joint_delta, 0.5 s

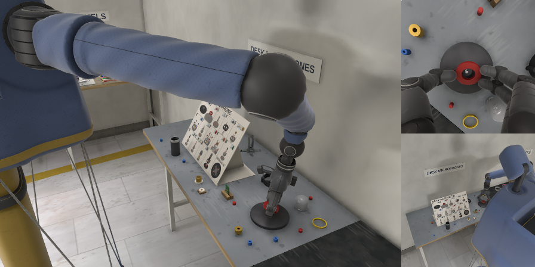R joints 83 64 -114 96 -60 4 87, 643 -502 46, -9 16 -98, 83 56 1, 45, tips 0 -35 159, 15 32 160, -15 33 160. Torso joints 863. Base. Camera -54 -1106 797, 49 74 -45, 82 -57 -3

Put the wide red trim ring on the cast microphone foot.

R492505498515516459506485t500505498i500496499m500496499 B500500500
